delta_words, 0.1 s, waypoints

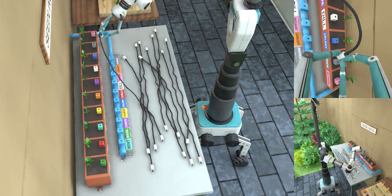R -250 1261 1446, -61 74 -28, -78 -48 41, 10, tips 0 -12 198, -6 8 193, -11 5 198. Base. Camera 2294, 0 78 62, 100 0 0

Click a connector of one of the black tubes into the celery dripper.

R left 13 down 3 near 20 tipnear 7 cw 5 tipleft 3 open 34t500534484i479477484m539478478
